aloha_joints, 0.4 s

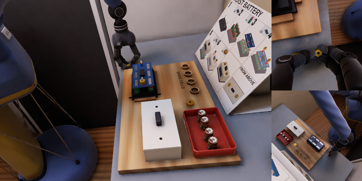R joints -46 139 34 129 -53 11 29, 596 -289 22, 1 0 -100, -73 68 0, 7, tips 0 -15 176, 15 15 178, -15 14 178. Torso joints 538. Base. Camera 287 -1038 515, 30 71 -64, 86 -50 -15
[-0.798, 2.425, 0.595, 2.256, -0.922, 0.186, 0.502, 0.04, 0.000, -0.015, 0.176, 0.015, 0.015, 0.178, -0.015, 0.014, 0.178, 0.538, 0.000, 0.000, 0.000]

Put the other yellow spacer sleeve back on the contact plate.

[-0.784, 2.422, 0.595, 2.257, -0.927, 0.197, 0.500, 0.00, 0.000, -0.010, 0.174, 0.015, 0.010, 0.176, -0.015, 0.009, 0.176, 0.538, 0.000, 0.000, 0.000]
